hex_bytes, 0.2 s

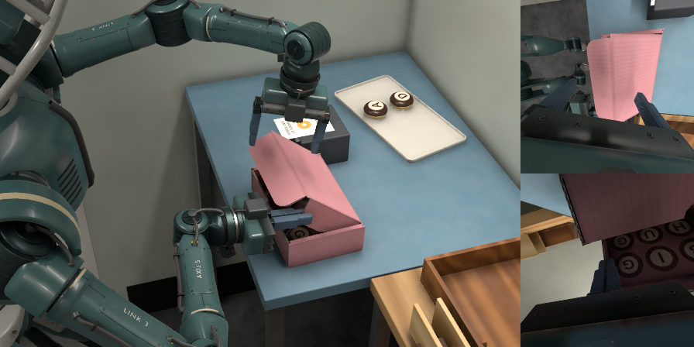R 68 944 994, 95 11 28, -28 -3 96, 2. L 33 858 1102, -18 98 -1, 98 18 1, 105. Base. Camera 1877, -1 65 76, 100 1 0

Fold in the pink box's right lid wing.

800800800800800800F827B490587594E77C5CC0C9800800800
